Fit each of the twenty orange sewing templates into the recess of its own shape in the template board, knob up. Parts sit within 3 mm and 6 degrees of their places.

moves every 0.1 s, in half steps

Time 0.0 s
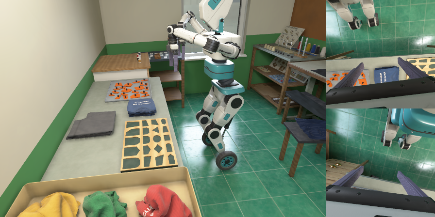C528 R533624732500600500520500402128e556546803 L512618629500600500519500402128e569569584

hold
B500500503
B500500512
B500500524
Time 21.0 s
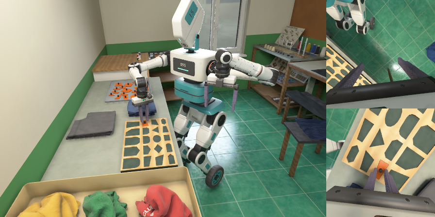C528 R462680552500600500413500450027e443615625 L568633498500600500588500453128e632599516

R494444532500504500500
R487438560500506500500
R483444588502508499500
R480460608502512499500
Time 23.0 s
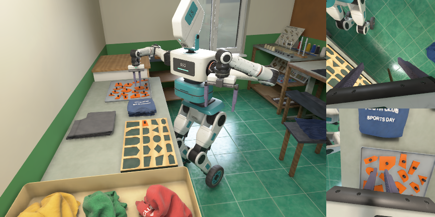C528 R438666677500600498400500493027e476607739 L568633498500600500588500453128e632599516

R476500628503514501500e594500532
R476500628503514501500e579506521
R474500629502514499500e564500513
R474502629502514499500e551498508
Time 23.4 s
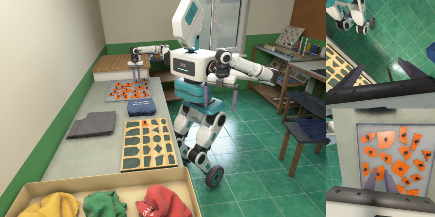C528 R433666705501600499400501503027e495607745 L568633498500600500588500453128e632599516

R473502627503512501500e536502505
R473508627503512501500
R473518627503514501500
R473530622503514501500e500504500
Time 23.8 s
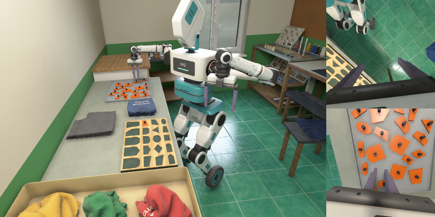C528 R427669733500600499401501513027e501607746 L568633498500600500588500453128e633599516

R475540613503512501500e496510500
R479546593503510501500e488508499
R483544573503508501500e484506499
R486534549e487508500
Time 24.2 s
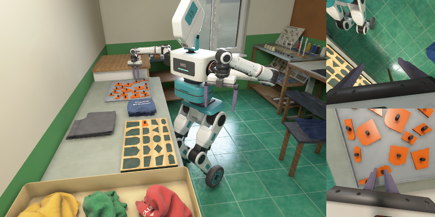C528 R424678752501600499402501520027e499609745 L568633498500600500588500453128e632599516

R489524528503502501500
R495512512
hold
R500500500
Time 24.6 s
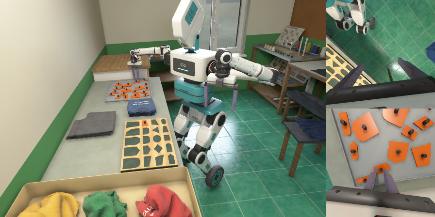C528 R423680754500600499402500520027e497609745 L568633498500600500588500453128e632599516

hold
R500502500
R498510501
R498518501
R497520499
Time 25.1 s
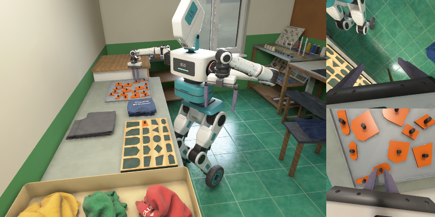C528 R423682754500600500402500521027e497610745 L568633498500600500588500453128e632599516

R499520498
R500516500
R500510500501500502480
R500504500
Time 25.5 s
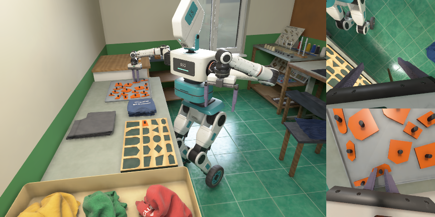C528 R423686754500600500402500521027e497610745 L568633498500600500588500453128e632599516

hold
hold
hold
R500500500
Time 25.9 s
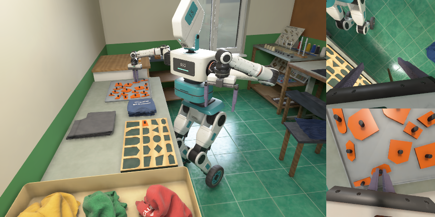C528 R423686754500600500402500521013e497610745 L568633498500600500588500453128e632599516

R500498500
R500488500
R501474497
R504456485500498500500e505494502
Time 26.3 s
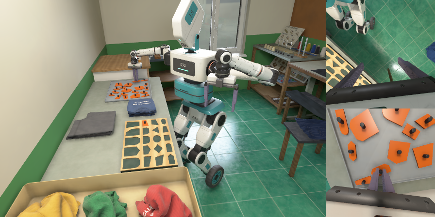C528 R423682753499600500402499520013e498610745 L568633498500600500588500453128e632599516

R506440471500494500500e507492501 Le500500500
R511434441499490498500e509486500
R516436414499486498500e512488501
R521446394499482498500
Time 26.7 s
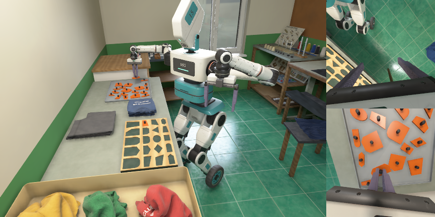C528 R426668739499600501401499512013e500607745 L568633498500600500588500453128e632599516

R524460381499480498500
R526480376499478498500e488500499
R523494375497478499500e479504497
R522500373497478499500e464504495
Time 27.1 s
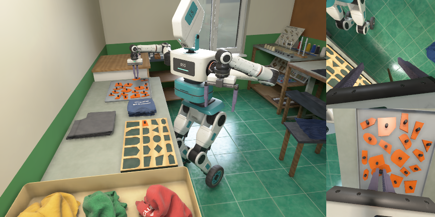C528 R431664713499600501400499496013e499606745 L568633498500600500588500453128e632599516

R524502372497478499500e454504493
R524500372497478499500e441500489
R524502372497480499500e427502483
R522502373499480498500e412504476
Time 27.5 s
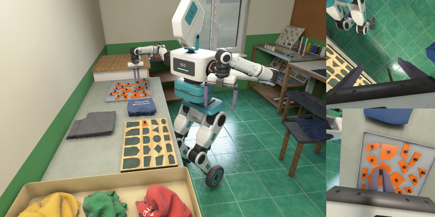C528 R436664685499600501402500480013e486607743 L568633498500600500588500453128e632599516

R522502373497478499500
R525500374497478499500
R525500374497478499500
R522500373497478499500
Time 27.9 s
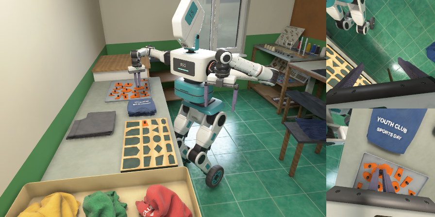C528 R441664658500600501407500464013e463607732 L568633498500600500588500453128e632599516

R523500375499478498500
R523500375499478498500
R523500375498480501500e410508377
R523500375498480501500e426502372
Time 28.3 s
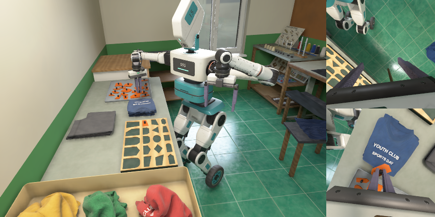C528 R446664631500600501413500450013e440610707 L568633498500600500588500453128e632599516

R523500375498478501500
R523500375497478499500
R523500375497478499500
R523500375498478501500
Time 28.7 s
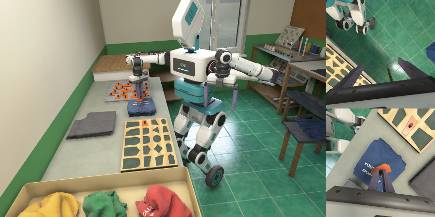C528 R451664604501600501423501436013e430611677 L568633498500600500588500453128e632599516

R521500376496480502500
R521500376496480502500
R521500376498478501500
R520500374498478501500
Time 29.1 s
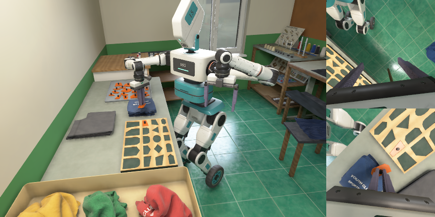C528 R456664577500600502434501425013e432610649 L568633498500600500588500453128e632599516

R520500374496478500500
R520508374496478500500
R519516375498478501500
R519530379496480502500
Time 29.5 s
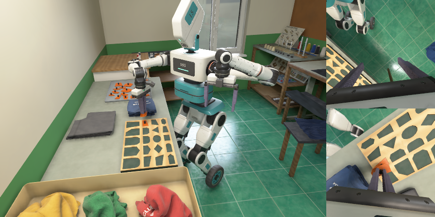C528 R462666550501600502447502415013e443609624 L568633498500600500588500453128e632599516

R517540389496482502500
R510544408496484502500
R507542428496488502500
R503536452496492502500
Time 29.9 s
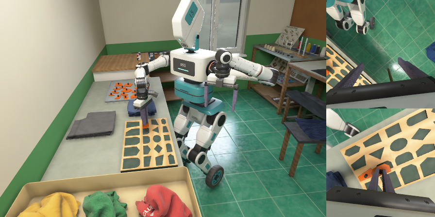C528 R465676532501600501456501410013e459611607 L568633498500600500588500453128e632599516

R499526471
R496514487498498501500
R496506496
hold
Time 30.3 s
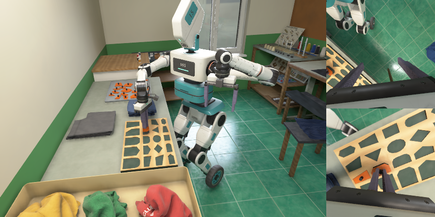C528 R465678529500600500457500410013e463613604 L568633498500600500588500453128e632599516

hold
hold
R498510501
R498520501
R498524501
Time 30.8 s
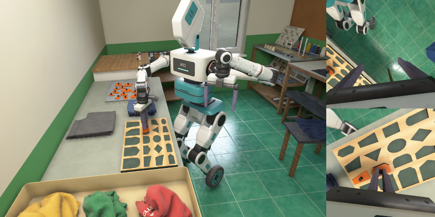C528 R465680529500600500457500410013e463614604 L568633498500600500588500453128e632599516

R498522501
R500516500
R500510500
hold
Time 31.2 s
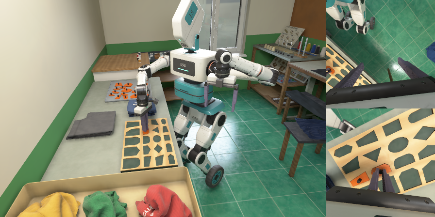C528 R465684529500600500457500410013e463616604 L568633498500600500588500453128e632599516

R500502500
hold
hold
R500502500500500500514
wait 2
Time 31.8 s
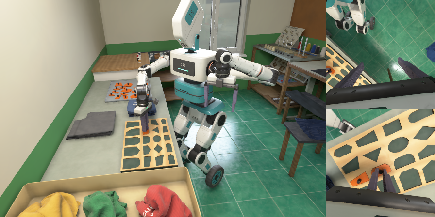C528 R465684529500600500457500410026e463616604 L568633498500600500588500453128e632599516

hold
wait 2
R500492500
R499480503
R495464513
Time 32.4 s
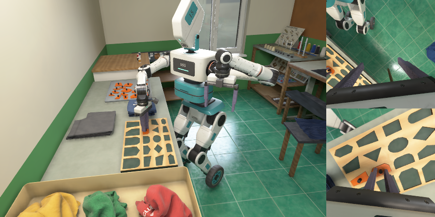C528 R465682529500600500457500410027e463615605 L568633498500600500588500453128e632599516

R486448531500502500500
R475440557500504500500
R466440586500506500500
R459450607502508499500
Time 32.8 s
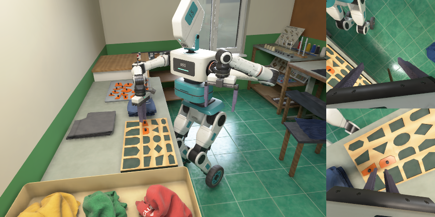C528 R460670541500600499455499411027e449610616 L568633498500600500588500453128e632599516

R452468620502508499500
R451484622502508499500
R450496625504510498500
R451500627504510498500
